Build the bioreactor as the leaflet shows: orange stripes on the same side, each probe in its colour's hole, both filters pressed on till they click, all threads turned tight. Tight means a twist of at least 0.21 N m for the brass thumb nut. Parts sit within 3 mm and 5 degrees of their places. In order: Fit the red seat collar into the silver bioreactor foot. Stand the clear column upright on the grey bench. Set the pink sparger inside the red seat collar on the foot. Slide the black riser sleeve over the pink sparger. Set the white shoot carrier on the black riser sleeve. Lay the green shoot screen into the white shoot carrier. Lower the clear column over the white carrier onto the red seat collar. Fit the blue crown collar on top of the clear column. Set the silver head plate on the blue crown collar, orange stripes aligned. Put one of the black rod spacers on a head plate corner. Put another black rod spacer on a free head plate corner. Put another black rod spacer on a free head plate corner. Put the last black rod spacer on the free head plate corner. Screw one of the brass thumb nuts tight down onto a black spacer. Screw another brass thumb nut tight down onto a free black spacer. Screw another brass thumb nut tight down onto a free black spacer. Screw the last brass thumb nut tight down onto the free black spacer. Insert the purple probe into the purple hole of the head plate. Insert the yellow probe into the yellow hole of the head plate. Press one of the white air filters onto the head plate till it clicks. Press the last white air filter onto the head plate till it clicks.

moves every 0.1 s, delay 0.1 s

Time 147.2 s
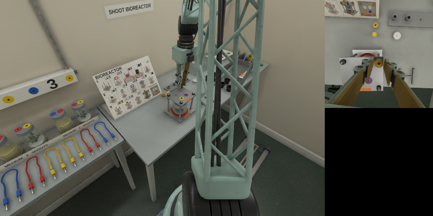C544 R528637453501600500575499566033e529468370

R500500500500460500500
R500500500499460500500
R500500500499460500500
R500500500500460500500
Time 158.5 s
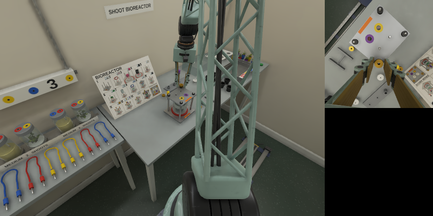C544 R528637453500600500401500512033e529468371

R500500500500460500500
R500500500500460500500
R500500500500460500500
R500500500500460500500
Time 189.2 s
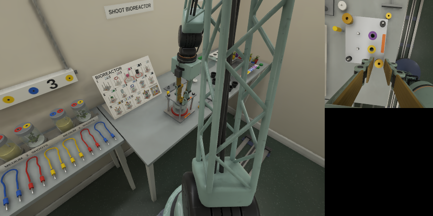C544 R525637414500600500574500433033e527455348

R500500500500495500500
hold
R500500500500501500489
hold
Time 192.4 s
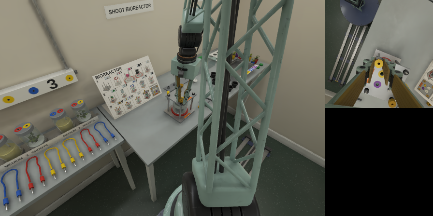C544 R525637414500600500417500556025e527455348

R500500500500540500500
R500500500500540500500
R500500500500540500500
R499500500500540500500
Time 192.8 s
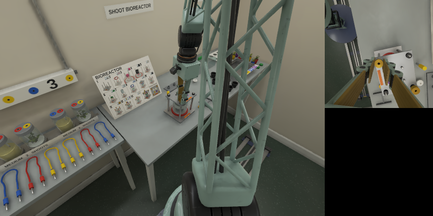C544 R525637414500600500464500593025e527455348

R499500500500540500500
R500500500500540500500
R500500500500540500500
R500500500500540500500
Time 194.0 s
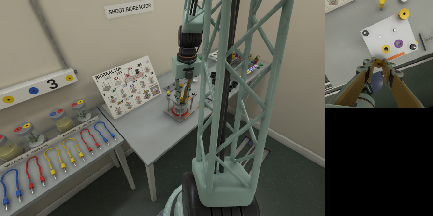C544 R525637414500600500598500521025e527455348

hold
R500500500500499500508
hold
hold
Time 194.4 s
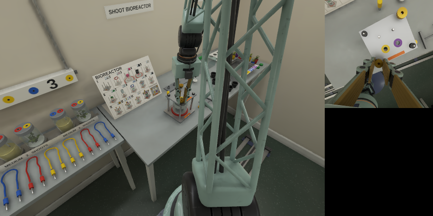C544 R525637414500600500598500520025e527455348

hold
R500499500500498500500
R500500500500485500500
R500500500500470500500
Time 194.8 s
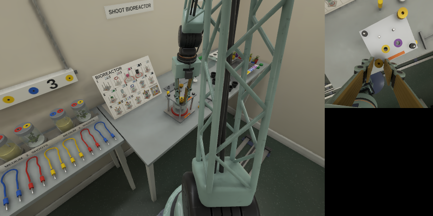C544 R525637414500600500598500521033e527455348

R500500501500461500500
R500500500500460500500
R500500500500460500500
R500500500500460500500
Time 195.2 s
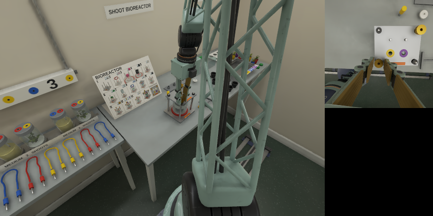C544 R525637414500600500574500567033e527455348

R500500500500460500500
R500500500500460500500
R500500500500460500500
R500500500500460500500
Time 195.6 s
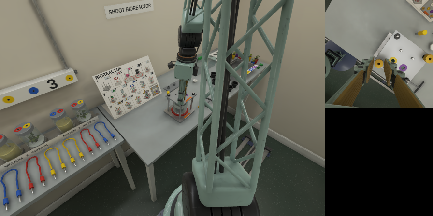C544 R525637414500600500523500597033e527455348

R500500500500460500500
R500500500500460500500
R500500500500460500500
R500500500500460500500
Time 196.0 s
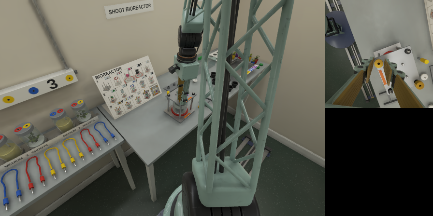C544 R525637414500600500464500593033e527455348

R500500500500461500500
R500500500500461500500
R500500500500460500500
R500500500500460500500
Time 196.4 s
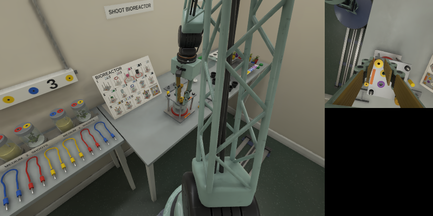C544 R525637414500600500417500557033e527455348

R500500500500460500500
R500500500500460500500
R500500500500460500500
R500500500500460500500
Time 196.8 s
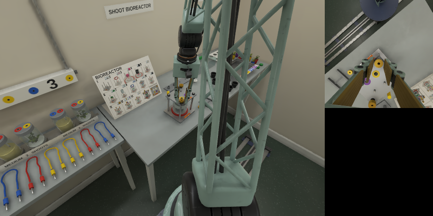C544 R525637414500600500400500499033e527455348

R500500500500460499500
R500500500500460499500
R500500500500460500500
R500500500500461500500
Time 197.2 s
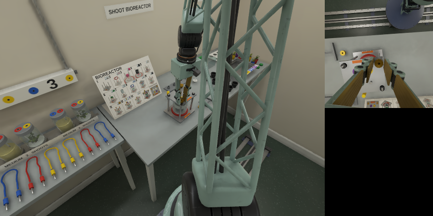C544 R525637414500600500418500442033e527455348

R500500500500461500500
R500500500500460500500
R500500500500460500500
R500500500500460500500
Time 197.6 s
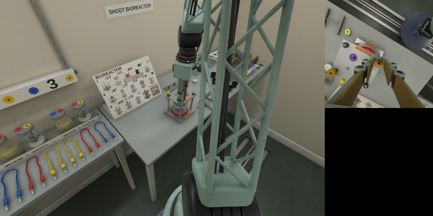C544 R525637414500600500465500406033e527455348

R500500500500460500500
R500500500500460500500
R500500500500460500500
R500500500500460500500
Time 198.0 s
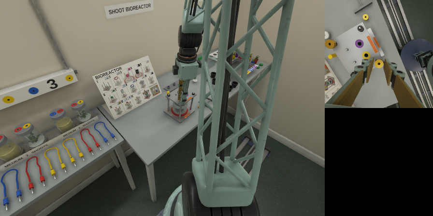C544 R525637414500600500525500403033e527455348

R500500500500461500500
R500500500500461500500
R500500500500469500500
R500500500500485500500
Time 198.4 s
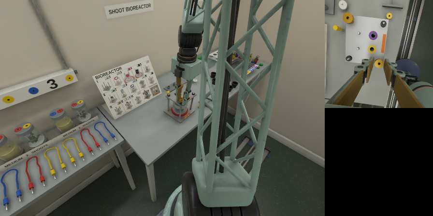C544 R525637414500600500575500434033e527455348

R500500500
hold
R500500500500500500489
hold
hold
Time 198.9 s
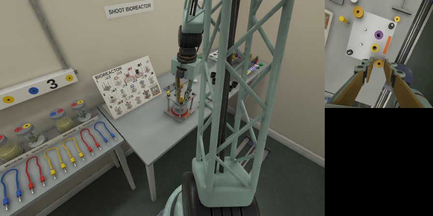C544 R525637414500600500583500445033e527455348

hold
hold
hold
R500500500500509500500
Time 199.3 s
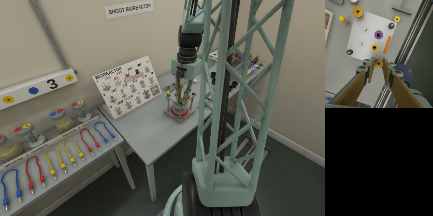C544 R525637414500600500583500445025e527455348

R500500500500525500500
R500500500500537500500
R500500500500540500500
R500500500500540500500
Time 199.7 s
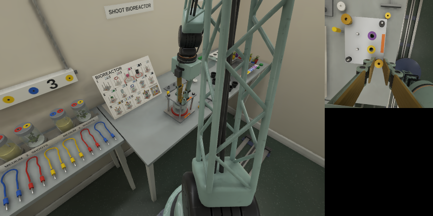C544 R525637414500600500561500421025e527455348

R500500500500540500500
R500500500500540500500
R500500500500540500500
R500500500500540500500
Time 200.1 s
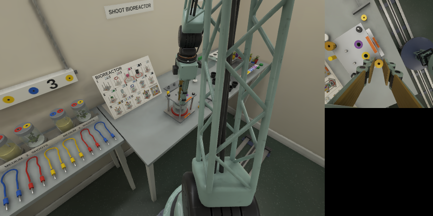C544 R525637414500600500506500400025e527455348

R500500500500540500500
R500500500500540500500
R500500500500540500500
R500500500500539500500
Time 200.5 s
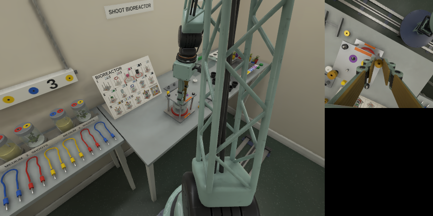C544 R525637414500600500448500415025e527455348

R500500500500539500500
R500500500500540500500
R500500500500540500500
R500500500500540500500
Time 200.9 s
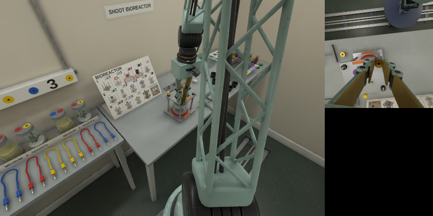C544 R525637414500600500409500459025e527455348

R500500500500540500500
R500500500500540500500
R500500500500540500500
R500500500500540500500
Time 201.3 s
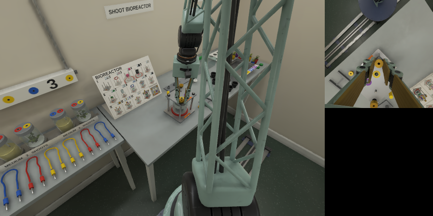C544 R525637414500600500402500518025e527455348

R500500500500540500500
R500500500500540500500
R500500500500540500500
R500500500500540500500
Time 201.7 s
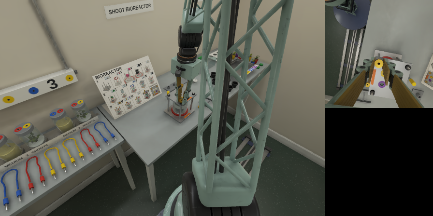C544 R525637414500600500429500571025e527455348

R500500500500540500500
R500500500500540500500
R500500500500540500500
R500500500500540500500
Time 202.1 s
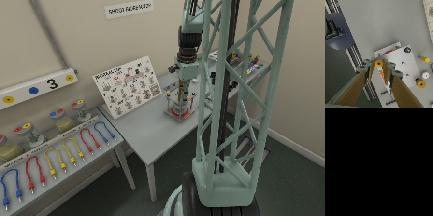C544 R525637414500600500482500598025e527455348

R500500500500540500500
R500500500500540500500
R500500500500540500500
R500500500500540500500
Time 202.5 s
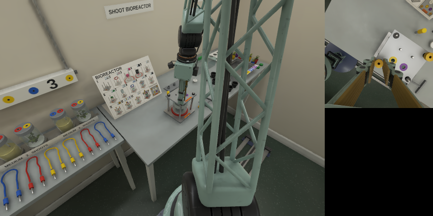C544 R525637414500600500541500591025e527455348

R500500500500540500500
R500500500500540500500
R500500500500539500500
R500500500500536500500
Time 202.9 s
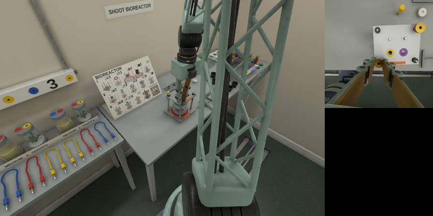C544 R525637414500600500586500552025e527455348

R500500500500522500500
hold
hold
R500500500500500500510
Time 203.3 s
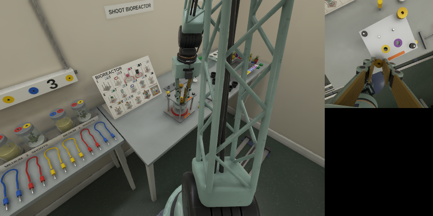C544 R525637414500600500598500520025e527455348

R500500500500500500508
hold
hold
hold
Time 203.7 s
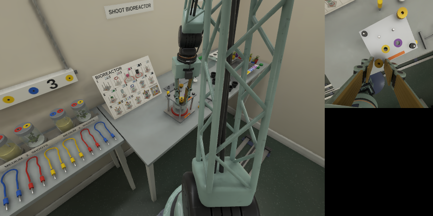C544 R525637414500600500598500520033e527455348

R500500500500489500500
R500500500500473500500
R500500500500463500500
R500500500500460500500
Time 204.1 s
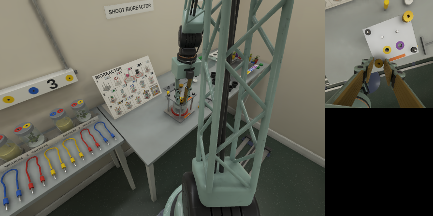C544 R525637414500600500593500538033e527455348

R500500500500460500500
R500500500500460500500
R500500500500460500500
R500500500500460500500
